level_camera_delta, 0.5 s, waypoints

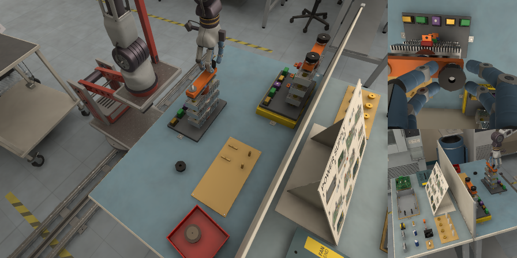R 19 507 641, 0 100 0, 49 0 87, 39, tips 18 -28 147, 18 28 147, -18 28 147, -18 -28 147. Camera 766, -7 82 57, 100 8 0

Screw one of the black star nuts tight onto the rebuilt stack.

R500500500500399500482t500510500i500492500m500491500r500508500
